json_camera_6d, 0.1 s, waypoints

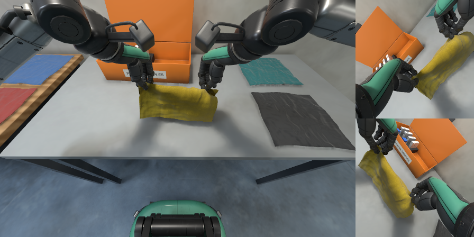R 90 -92 357, 1 61 79, -34 -75 57, 0, tips 15 49 121, 24 57 124, 4 55 124, -12 52 122, -28 55 109. L -99 -96 359, -1 60 80, -34 75 -57, 0, tips 16 -47 121, 22 -58 125, 3 -53 124, -13 -51 122, -28 -53 109. Base. Head 0 38. Camera 368, 0 -60 -80
{"right": {"position": [0.090, -0.092, 0.357], "rotation": [-0.939, 0.277, -0.203, -0.343, -0.745, 0.572], "gripper": 0.000, "thumb": [0.015, 0.049, 0.121], "index": [0.024, 0.057, 0.124], "middle": [0.004, 0.055, 0.124], "ring": [-0.012, 0.052, 0.122], "little": [-0.028, 0.055, 0.109]}, "left": {"position": [-0.099, -0.096, 0.359], "rotation": [0.939, 0.280, -0.199, -0.344, 0.749, -0.567], "gripper": 0.000, "thumb": [0.016, -0.047, 0.121], "index": [0.022, -0.058, 0.125], "middle": [0.003, -0.053, 0.124], "ring": [-0.013, -0.051, 0.122], "little": [-0.028, -0.053, 0.109]}, "base": [0.000, 0.000, 0.000], "head": [-0.001, 0.665]}

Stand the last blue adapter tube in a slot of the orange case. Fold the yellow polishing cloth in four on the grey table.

{"right": {"position": [0.089, -0.093, 0.373], "rotation": [-0.939, 0.280, -0.199, -0.343, -0.740, 0.579], "gripper": 0.000, "thumb": [0.019, 0.072, 0.107], "index": [0.020, 0.040, 0.117], "middle": [0.005, 0.048, 0.121], "ring": [-0.012, 0.053, 0.122], "little": [-0.027, 0.054, 0.109]}, "left": {"position": [-0.099, -0.097, 0.375], "rotation": [0.938, 0.287, -0.194, -0.346, 0.748, -0.566], "gripper": 0.000, "thumb": [0.020, -0.071, 0.108], "index": [0.020, -0.040, 0.118], "middle": [0.004, -0.046, 0.121], "ring": [-0.013, -0.051, 0.122], "little": [-0.028, -0.052, 0.109]}, "base": [0.000, 0.000, 0.000], "head": [0.001, 0.665]}
